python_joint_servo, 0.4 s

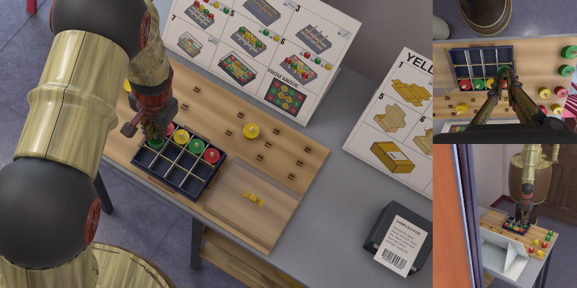R joints 0 25 54 87 0 14 20, 504 4 78, 0 0 -100, 35 94 0, 9. Torso joints 410. Camera 2 -177 1347, 37 3 -93, 20 -98 5
arm.servo_j([-0.006, 0.437, 0.934, 1.511, 0.006, 0.251, 0.354])
arm.gripper.move(0.009)
torso.move(0.410)

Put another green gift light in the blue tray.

arm.servo_j([-0.006, 0.440, 0.935, 1.509, 0.005, 0.250, 0.355])
arm.gripper.move(0.006)
